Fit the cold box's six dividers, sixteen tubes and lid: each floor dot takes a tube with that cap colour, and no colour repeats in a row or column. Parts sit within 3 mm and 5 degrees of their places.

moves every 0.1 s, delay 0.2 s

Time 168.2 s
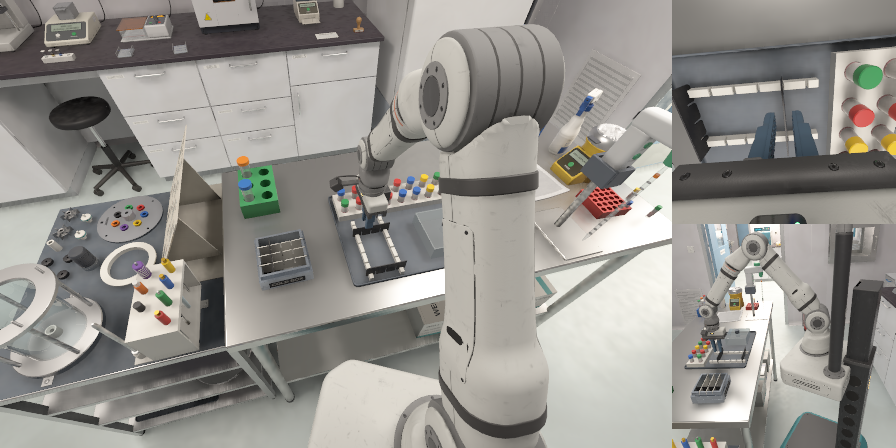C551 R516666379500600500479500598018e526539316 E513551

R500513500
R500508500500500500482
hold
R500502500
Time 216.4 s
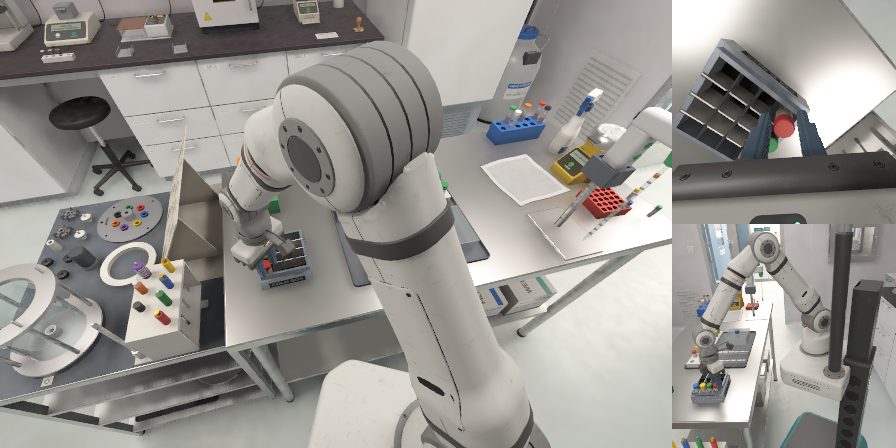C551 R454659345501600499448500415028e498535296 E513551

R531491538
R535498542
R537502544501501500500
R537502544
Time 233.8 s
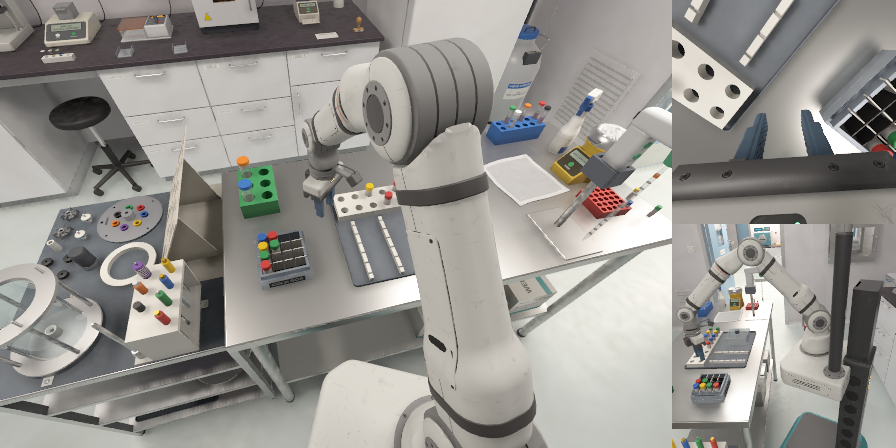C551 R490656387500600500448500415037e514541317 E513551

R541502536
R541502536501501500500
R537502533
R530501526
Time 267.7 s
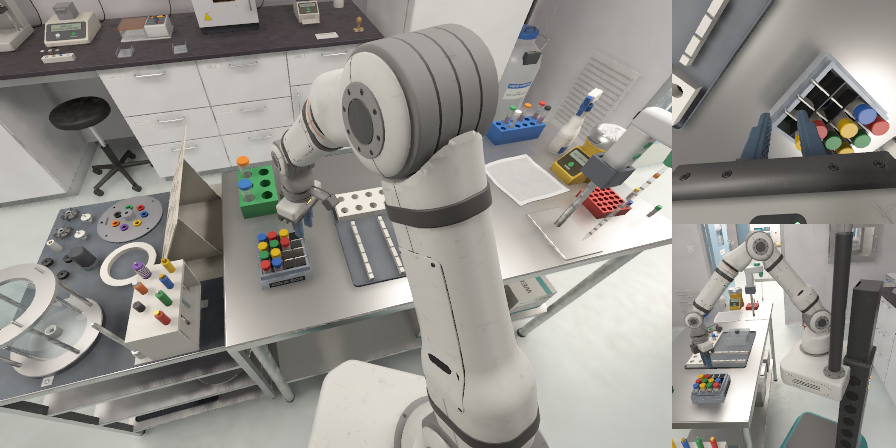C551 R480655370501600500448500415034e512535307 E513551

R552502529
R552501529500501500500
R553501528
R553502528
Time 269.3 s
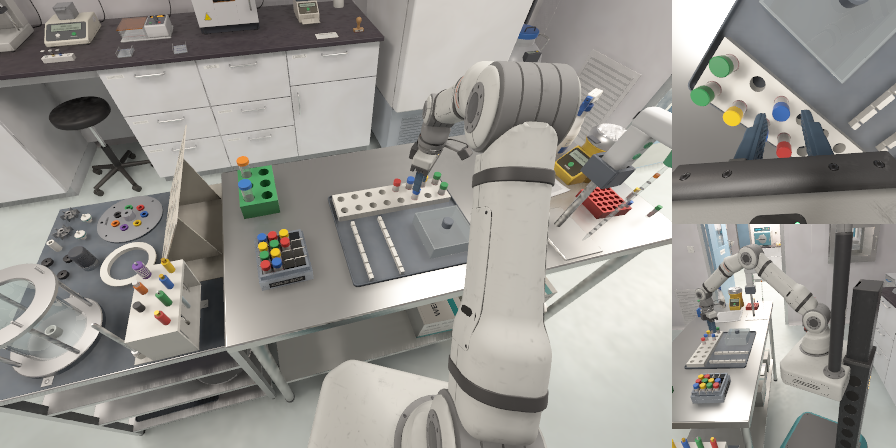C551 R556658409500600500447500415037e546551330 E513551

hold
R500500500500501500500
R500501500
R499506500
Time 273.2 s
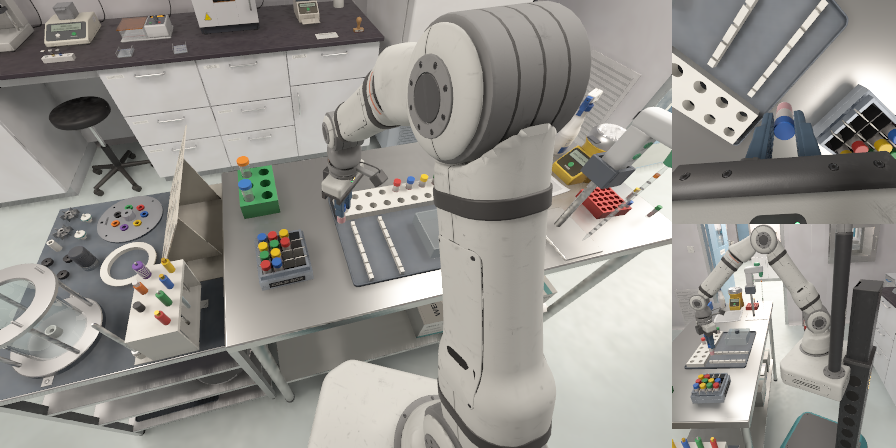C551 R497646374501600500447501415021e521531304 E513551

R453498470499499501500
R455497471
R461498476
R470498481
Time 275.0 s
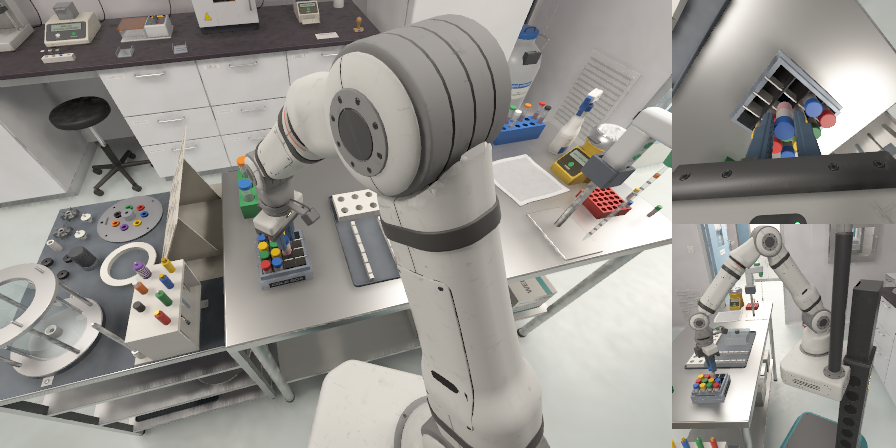C551 R465653355501600500449500414021e505532298 E513551

R500516500
R500510499
R500506500
R500502500
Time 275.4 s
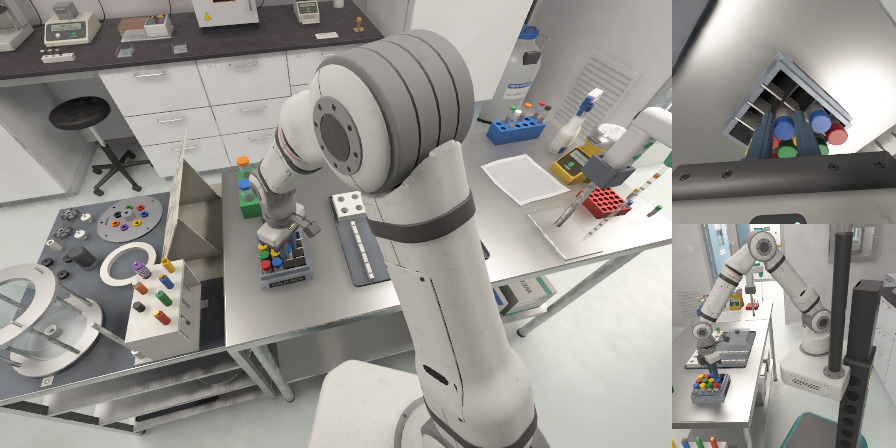C551 R465661355501600501449501414021e502535302 E513551

hold
hold
R500500500500500500510
R500500500500500500507
hold
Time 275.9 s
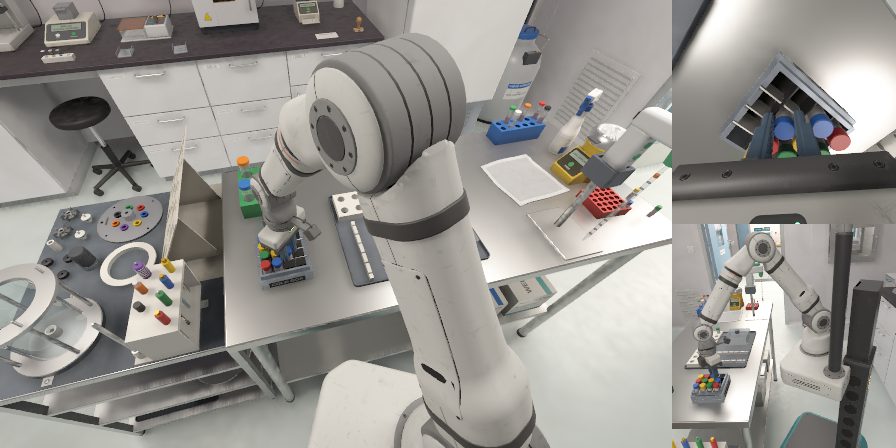C551 R465663355501600501449501414021e502536302 E513551

hold
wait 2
R500495500
R500485500
R508479504
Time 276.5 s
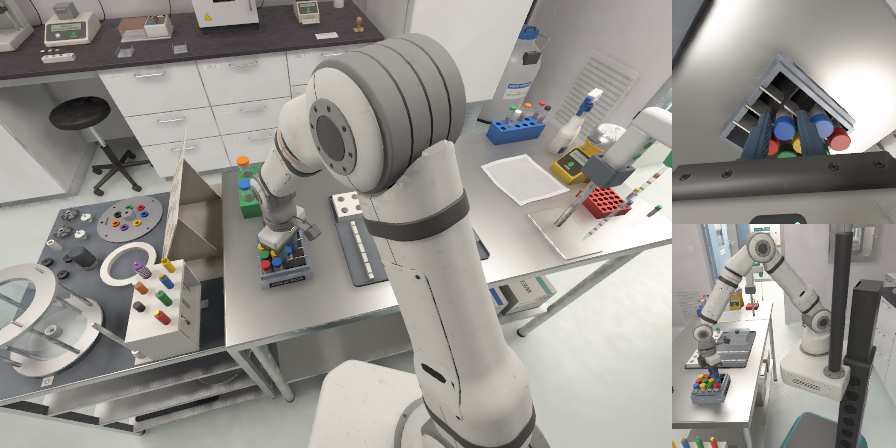C551 R465663355501600501449501414028e502536302 E513551

R523480512
R538487521499501500509
R548495526
R551500528
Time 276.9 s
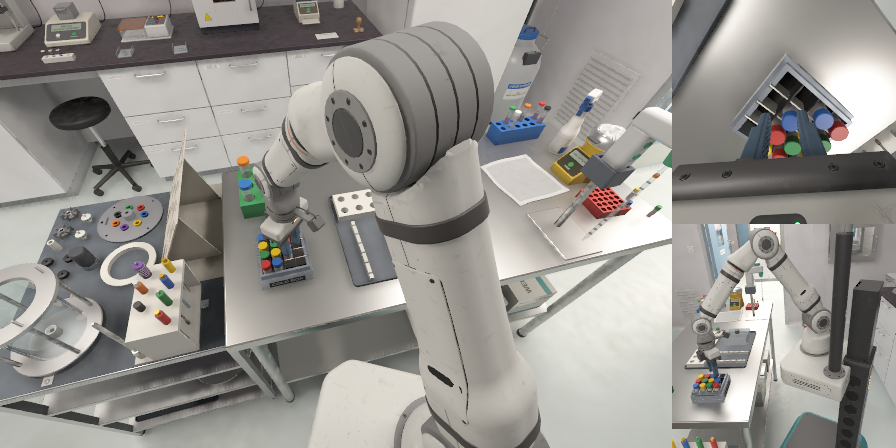C551 R471655358500600501449501414028e509532301 E513551

R552501528
R552501529
R552502529
R552502529
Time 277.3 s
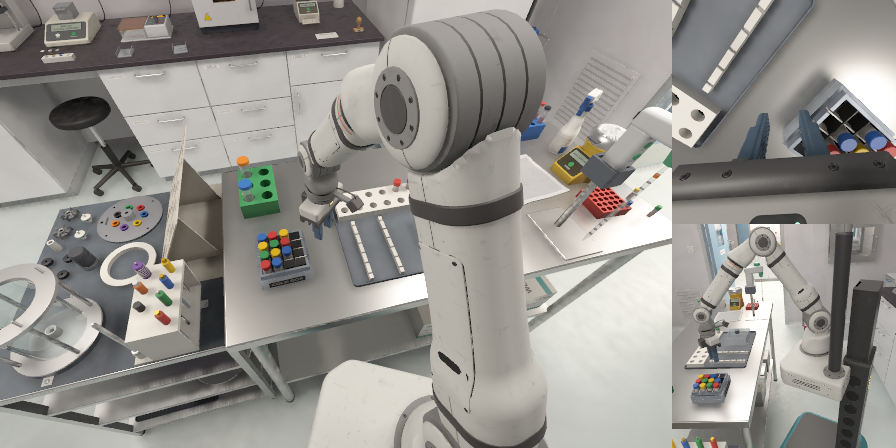C551 R492655369500600500448500415037e518533306 E513551

R552502529500501499500
R552501529
R552501528
R552501528
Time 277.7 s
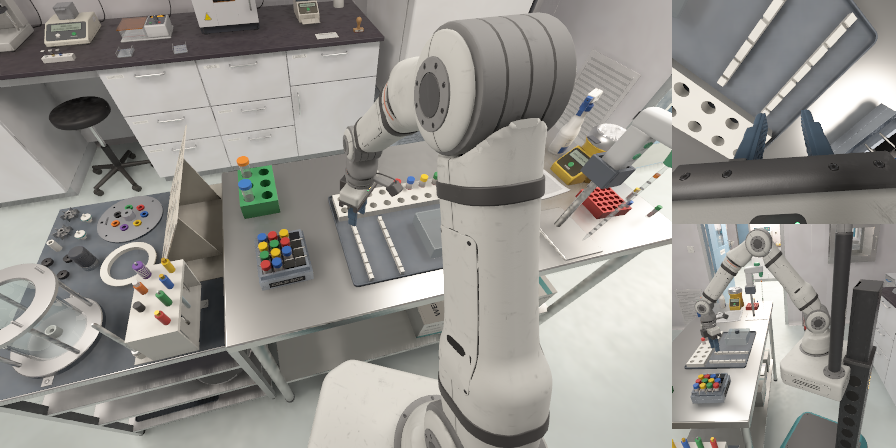C551 R514656380500600499447500415037e527536313 E513551

R551501529
R551501529
R552501529
R552501528500501500500
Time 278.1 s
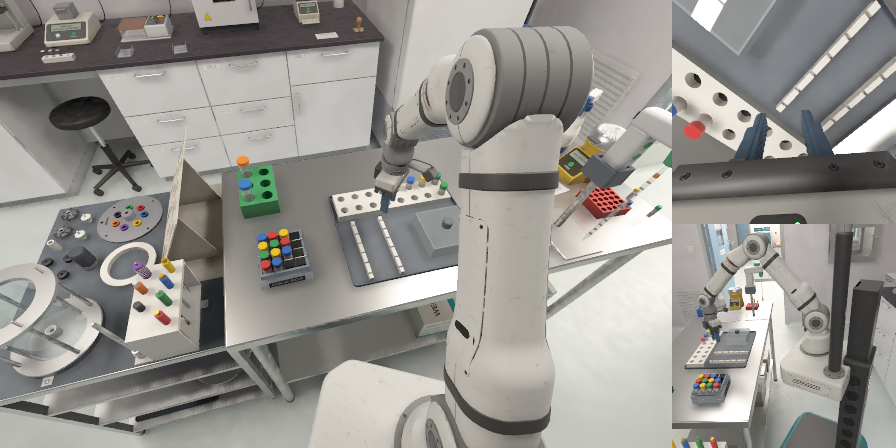C551 R533656390500600499447500415037e534539318 E513551

R552501528
R551502529
R552502529
R547501526501501499500
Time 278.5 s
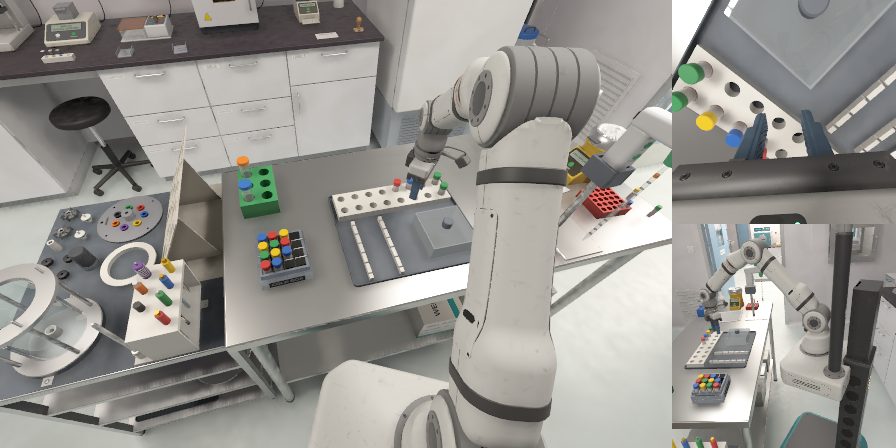C551 R554657402500600499447499415037e545546325 E513551

R539501521
R527500515
R516500509
R508500504500500500500
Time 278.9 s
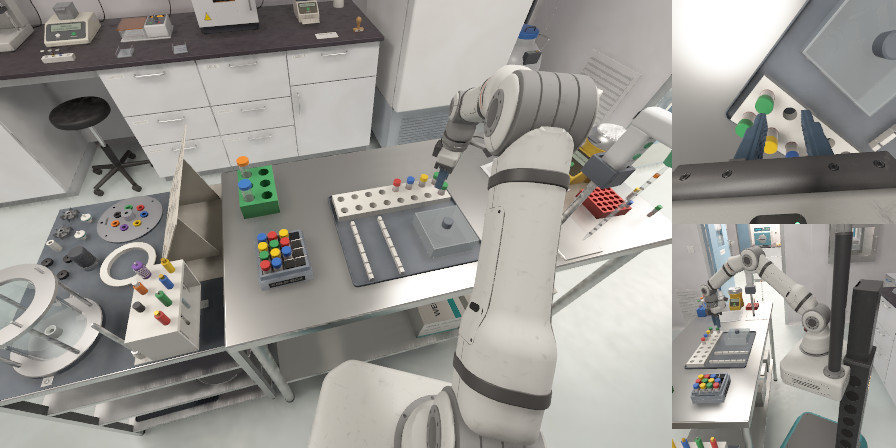C551 R575658413500600500446500416037e555557333 E513551

hold
hold
hold
hold
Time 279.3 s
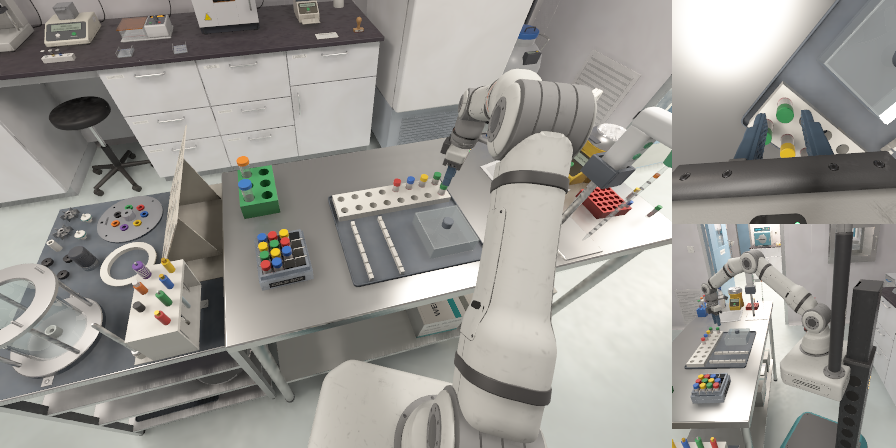C551 R578658414500600499446500416037e557558333 E513551

R499506499
R499513499
R500519500
R500519500
R500515500
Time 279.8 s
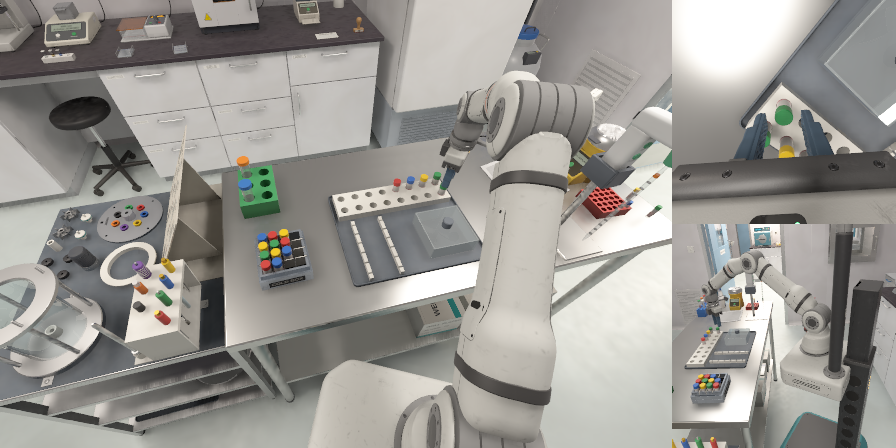C551 R578660414500600500446500416037e557559334 E513551

R500508500501500500480
R500504500
R500502499500500500500
hold
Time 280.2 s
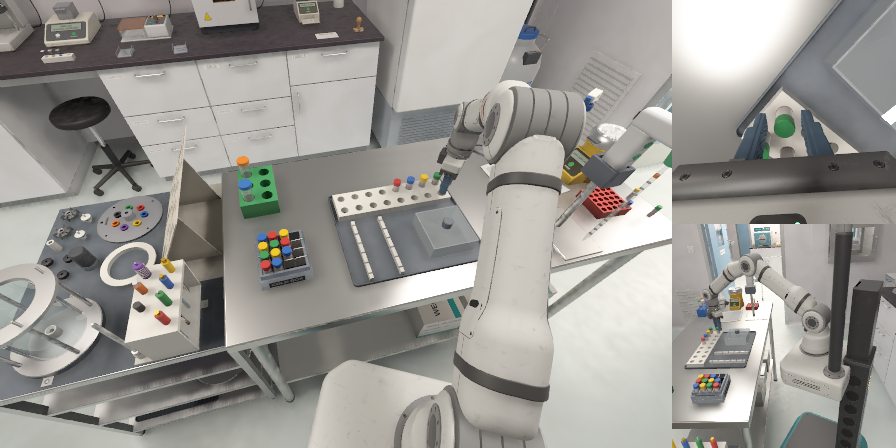C551 R578666414500600500446500416037e557562336 E513551

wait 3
R500500500500500500495
hold
hold
R500494500
R500487500
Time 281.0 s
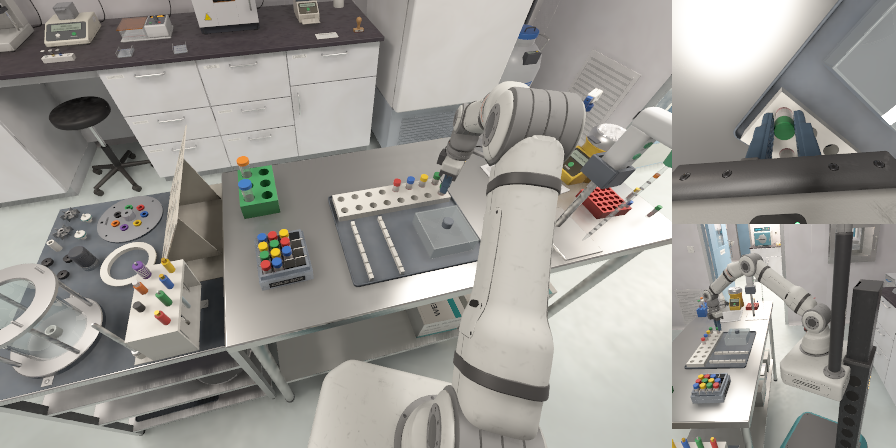C551 R578667414500600500446500416021e557562336 E513551

R500477500
R498471498
R490465494
R479464487
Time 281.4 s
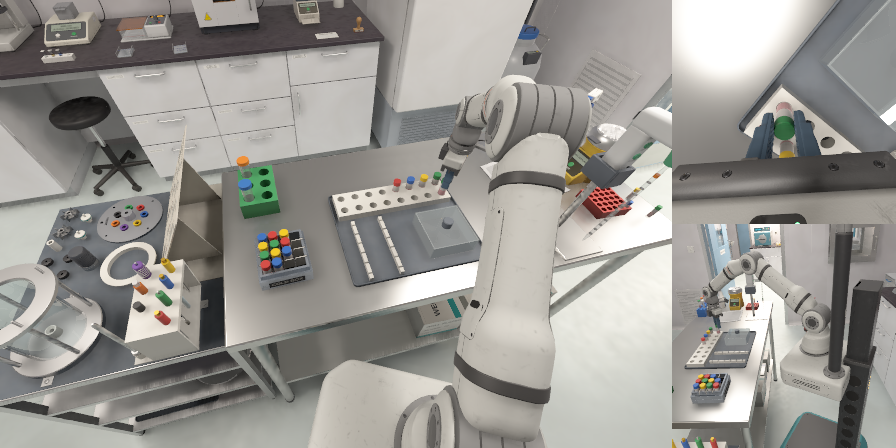C551 R578661414500600500446500416021e557560334 E513551

R466473479
R458487473
R453496470
R452498470499499500500
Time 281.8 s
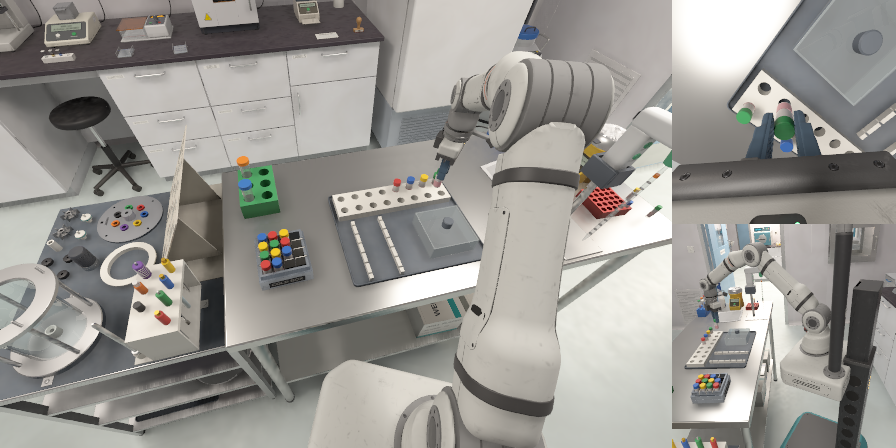C551 R568649408501600500446500416021e552550328 E513551

R452497470
R452498470
R452498470
R452498470
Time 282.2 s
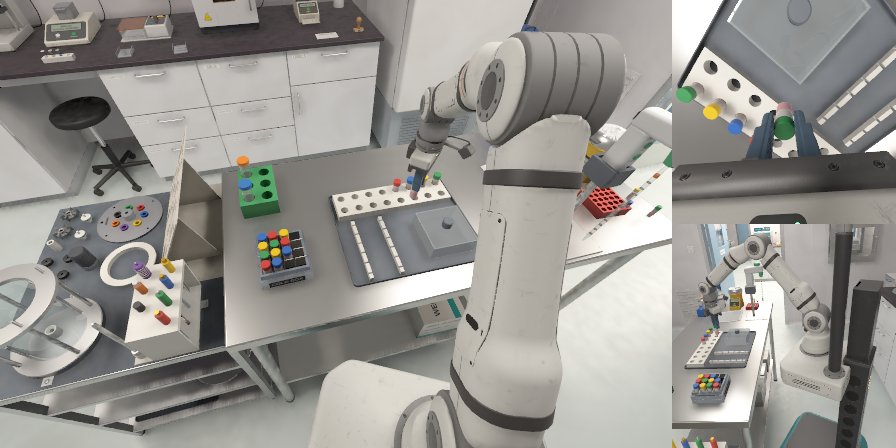C551 R545648395501600500447500415021e540538317 E513551

R452497470500499501500
R453497471
R453498470
R452498470
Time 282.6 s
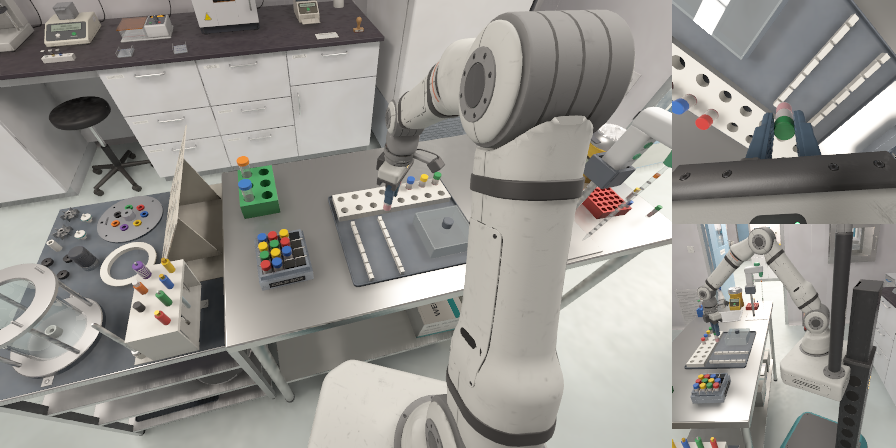C551 R526647383501600500447500415021e532532308 E513551

R452498470
R452498470
R452498471
R452497471500499500500
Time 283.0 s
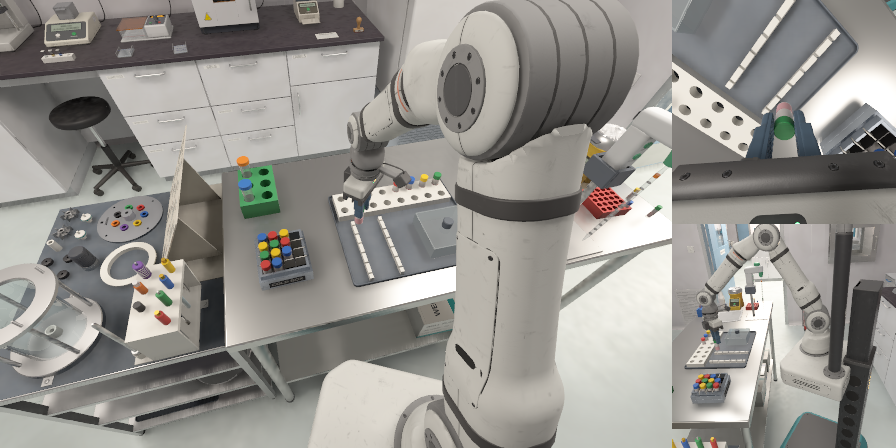C551 R506646371501600500447500415021e524529301 E513551

R453498470
R453498470
R452498471499500501500
R454498472
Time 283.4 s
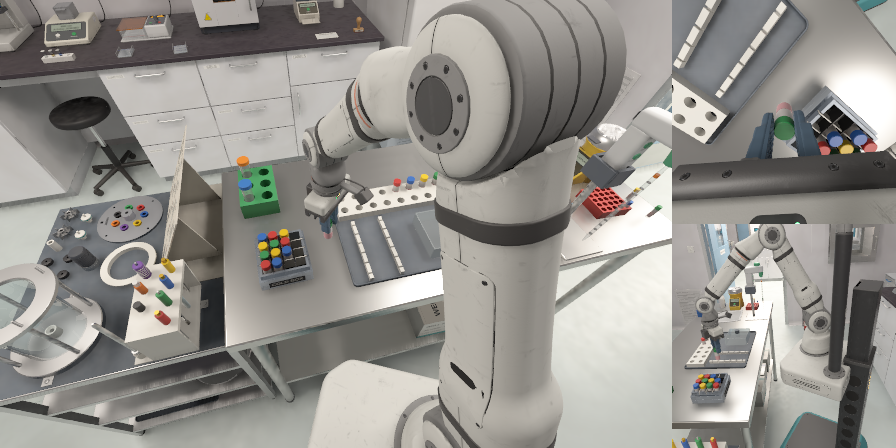C551 R486645359501600500448501415021e517527294 E513551

R461498476
R470498481
R482499489
R491500494
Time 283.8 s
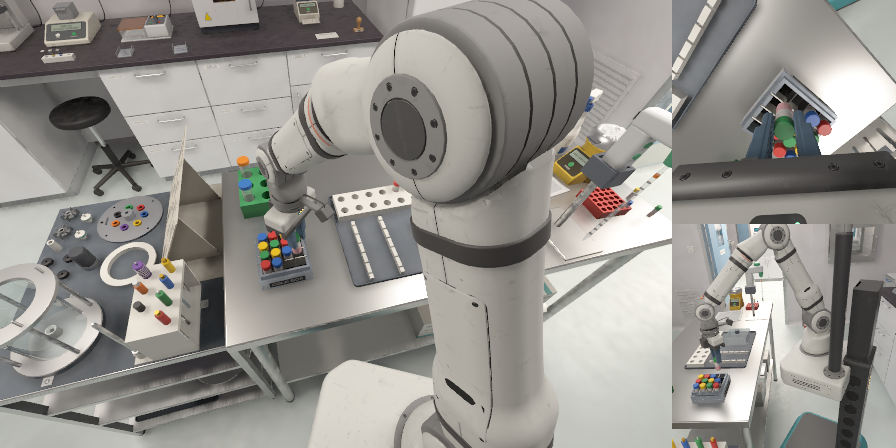C551 R469644350501600500448500415021e511527291 E513551

R497500498500499500500
hold
hold
hold
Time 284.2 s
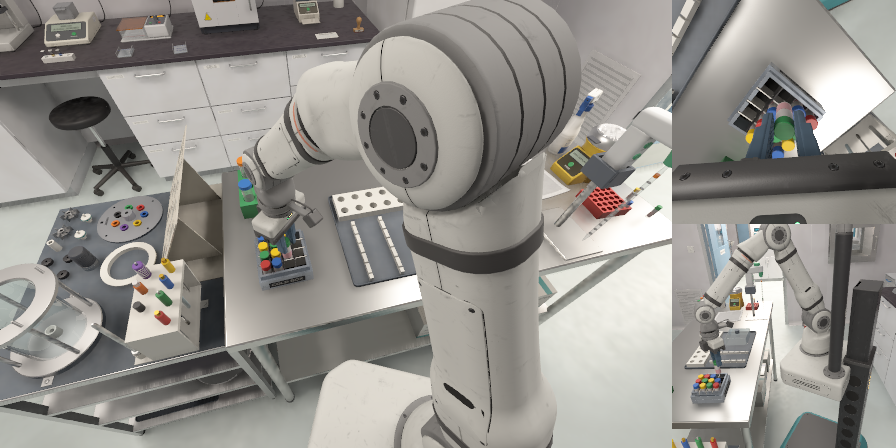C551 R467644348501600500449500414021e510527290 E513551

R500508500499501500500
R500517500
R500523500
R501524500
R501525500
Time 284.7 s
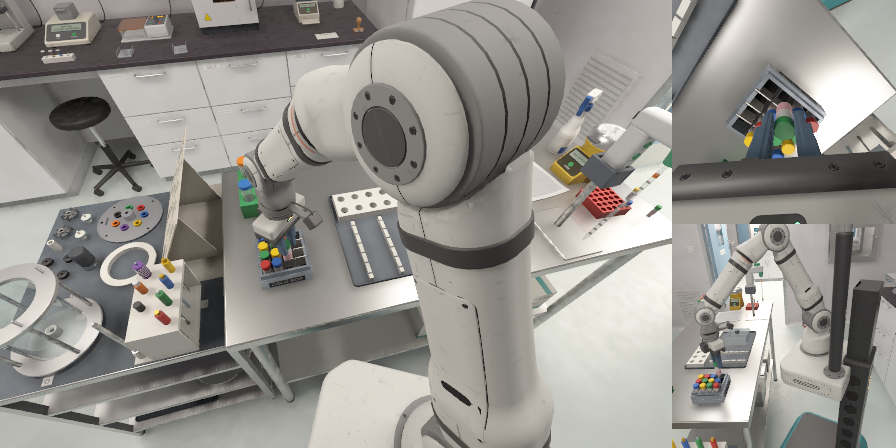C551 R467648348501600499448499415021e509528292 E513551

R500525500
R500521500
R500516499
R500509500
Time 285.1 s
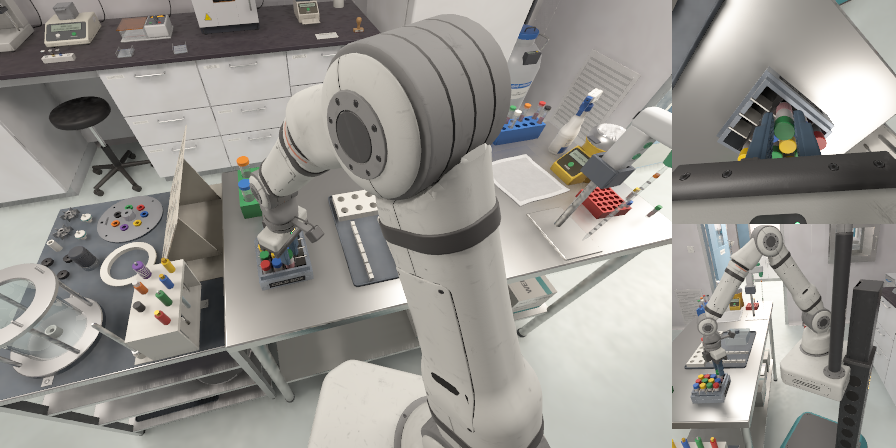C551 R467659348501600499448499415021e504533298 E513551

R500506500
hold
hold
R500501500500500500510
